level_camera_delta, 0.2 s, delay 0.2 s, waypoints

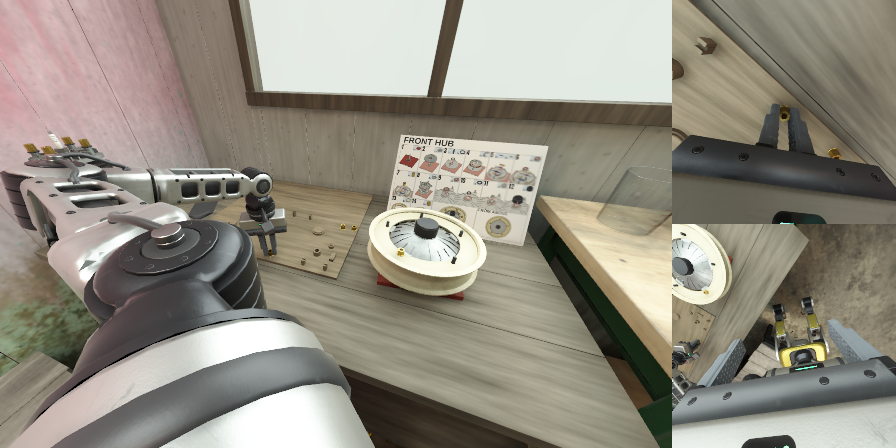R 246 -38 85, 0 100 0, 51 0 -86, 110. L -187 425 485, 0 100 0, -98 0 -19, 13. Base. Head 60 35. Camera 450, 0 57 82, 100 0 0

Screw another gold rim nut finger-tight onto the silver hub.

L506481500501500500487 E499500
